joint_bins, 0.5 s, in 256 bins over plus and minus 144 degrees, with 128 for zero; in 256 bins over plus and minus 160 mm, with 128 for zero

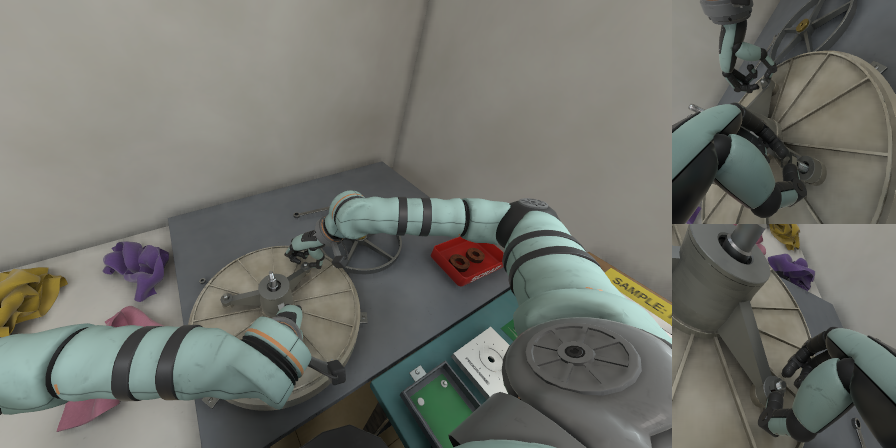R joints 51 67 -56 112 81 -56 28, 477 -190 68, 0 0 -100, 72 70 0, 11, tips 15 23 91, 15 56 91, 6 37 62. L joints 79 16 -82 120 71 -113 130, 319 -97 85, 0 0 -100, -90 43 0, 3, tips 15 -27 90, 15 -49 92, 6 -38 53. Torso joints 278. Base. Head -30 38. Camera 115 -44 562, 62 -39 -68, -49 -87 4

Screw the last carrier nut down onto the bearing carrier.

128 128 128 128 128 128 128 35 128 128 128 128 128 128 128 128 128 127 128 128 128 127 129 127 0 128 128 128 128 128 128 128 128 128 128 128 128 128 128 128
